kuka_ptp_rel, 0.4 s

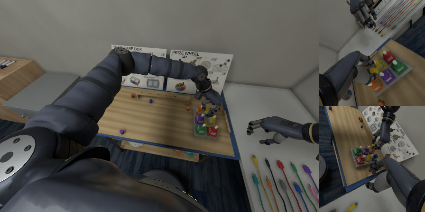R joints 108 83 -115 122 101 -48 -21, 430 -279 192, 0 0 -100, 58 82 0, 32, tips 15 23 125, 24 71 126, 7 70 125, -10 41 66, -22 39 59. L joints 90 15 -104 81 111 -42 -31, 529 -83 148, 0 -1 -100, -6 100 -1, 14, tips 15 -32 124, 24 -61 125, 7 -62 125, -10 -43 56, -22 -41 51. Torso joints 716. Base. Head 23 53. Camera 119 29 620, 56 24 -79, 39 -92 0

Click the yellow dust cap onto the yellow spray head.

R: PTP_REL {A1 -0.14, A2 -0.17, A3 -0.46, A4 0.00, A5 -0.37, A6 0.53, A7 0.09}
R: GRIP(31.9)
L: PTP_REL {A1 -1.62, A2 -6.96, A3 0.84, A4 -6.50, A5 -1.12, A6 0.05, A7 1.07}
L: GRIP(0.0)
L: SET_thumb({thumb_x 0.4, thumb_y 1.1, thumb_z -0.1})
L: SET_index({index_x 0.1, index_y -0.4, index_z 0.0})
L: SET_middle({middle_x 0.2, middle_y 0.3, middle_z -0.1})
SET_torso({t1 3.2})
